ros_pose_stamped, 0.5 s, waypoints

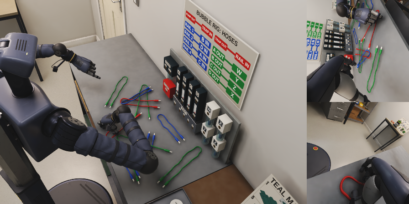R 349 -63 0, 0 0 -100, -20 98 0, 33, tips 15 14 109, 15 80 110, 6 43 74, -10 40 66, -21 39 60. L 498 217 166, 57 2 -82, -3 100 0, 72, tips 15 12 123, 15 -106 124, 6 -43 74, -10 -40 66, -22 -39 59. Base. Camera -187 -854 1157, 53 46 -71, 66 -75 0
right_pose: {position: {x: 0.3487, y: -0.0633, z: 0.0005}, orientation: {x: 0.101, y: -0.995, z: 0.001, w: 0.000}}
right_gripper: {position: 0.0331}
right_thumb: {thumb_x: 0.0154, thumb_y: 0.0137, thumb_z: 0.1094}
right_index: {index_x: 0.0152, index_y: 0.0803, index_z: 0.1101}
right_middle: {middle_x: 0.0063, middle_y: 0.0434, middle_z: 0.0745}
right_ring: {ring_x: -0.0101, ring_y: 0.0402, ring_z: 0.0663}
right_little: {little_x: -0.0211, little_y: 0.0387, little_z: 0.0600}
left_pose: {position: {x: 0.4980, y: 0.2172, z: 0.1663}, orientation: {x: -0.013, y: 0.954, z: 0.004, w: 0.301}}
left_gripper: {position: 0.0717}
left_thumb: {thumb_x: 0.0151, thumb_y: 0.0123, thumb_z: 0.1230}
left_index: {index_x: 0.0153, index_y: -0.1056, index_z: 0.1237}
left_middle: {middle_x: 0.0060, middle_y: -0.0433, middle_z: 0.0740}
left_ring: {ring_x: -0.0097, ring_y: -0.0399, ring_z: 0.0665}
left_little: {little_x: -0.0216, little_y: -0.0393, little_z: 0.0594}
base: {forward: 0.0000, left: 0.0000, turn_left: 0.000}

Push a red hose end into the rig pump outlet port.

right_pose: {position: {x: 0.3760, y: -0.0583, z: 0.0536}, orientation: {x: 0.101, y: -0.995, z: 0.001, w: 0.000}}
right_gripper: {position: 0.0340}
right_thumb: {thumb_x: 0.0153, thumb_y: 0.0139, thumb_z: 0.1095}
right_index: {index_x: 0.0149, index_y: 0.0804, index_z: 0.1101}
right_middle: {middle_x: 0.0063, middle_y: 0.0434, middle_z: 0.0746}
right_ring: {ring_x: -0.0103, ring_y: 0.0403, ring_z: 0.0655}
right_little: {little_x: -0.0208, little_y: 0.0387, little_z: 0.0600}
left_pose: {position: {x: 0.4982, y: 0.2170, z: 0.1666}, orientation: {x: -0.013, y: 0.954, z: 0.004, w: 0.301}}
left_gripper: {position: 0.0715}
left_thumb: {thumb_x: 0.0150, thumb_y: 0.0120, thumb_z: 0.1231}
left_index: {index_x: 0.0163, index_y: -0.1057, index_z: 0.1242}
left_middle: {middle_x: 0.0060, middle_y: -0.0430, middle_z: 0.0745}
left_ring: {ring_x: -0.0098, ring_y: -0.0400, ring_z: 0.0663}
left_little: {little_x: -0.0215, little_y: -0.0393, little_z: 0.0594}
base: {forward: 0.0000, left: 0.0000, turn_left: 0.001}
